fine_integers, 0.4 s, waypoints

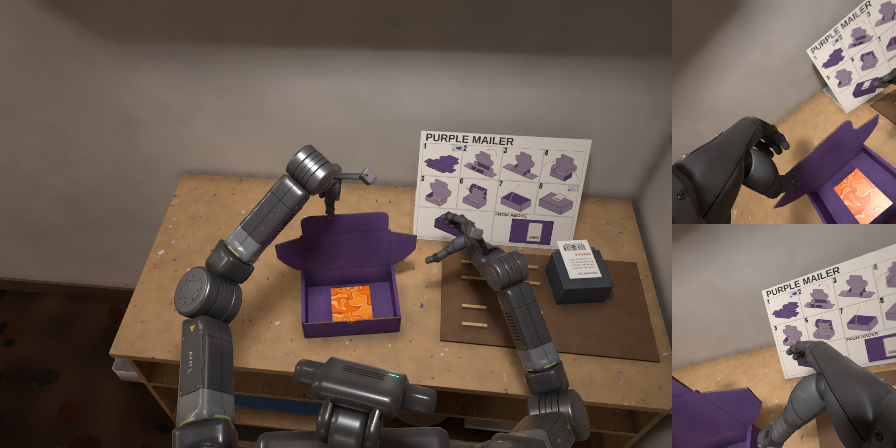R 613 -215 171, 34 75 -57, 91 -41 1, 96, tips 15 -19 119, 22 113 120, 4 113 122, -12 114 117, -28 111 98. L 606 27 321, -5 0 -100, -99 14 5, 37, tips 15 -21 125, 21 -72 125, 4 -73 125, -12 -73 122, -28 -75 109. Base. Camera -202 -14 1241, 63 3 -77, -1 -100 -5
61324,-21480,17123,-20233,-13198,-10606,9600,1525,-1888,11941,2161,11266,12020,398,11321,12157,-1248,11384,11746,-2849,11110,9758,60635,2735,32104,20444,-23425,-514,3665,1508,-2092,12482,2084,-7240,12541,437,-7275,12534,-1248,-7318,12151,-2793,-7486,10924,0,0,0

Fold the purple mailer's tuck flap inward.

61243,-21338,17180,-20238,-13200,-10595,9307,1527,-718,12483,2136,10077,12568,398,10026,12509,-1245,10120,12192,-2750,9698,10616,60590,2888,29430,20448,-23429,-521,3577,1485,-2064,12478,2062,-7258,12534,431,-7272,12538,-1250,-7310,12152,-2790,-7489,10922,7,7,2
